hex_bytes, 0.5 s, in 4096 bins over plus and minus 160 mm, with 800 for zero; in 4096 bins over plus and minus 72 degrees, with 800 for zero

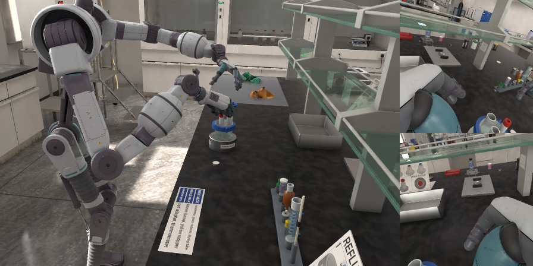R 120 488 1400, 23 77 59, 93 1 -37, 24, tips 21 27 153, 22 88 155, 9 54 90. L 144 427 1710, -32 65 -69, -90 1 43, 119, tips 21 14 152, 30 -130 154, 6 -130 154. Base. Camera 1512, 1 39 92, 100 -3 0

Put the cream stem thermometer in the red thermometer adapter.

33FA9C3EE7CB80E841D048038118008008008007F480380E800800800800800800000800800800800800800800800800800800800
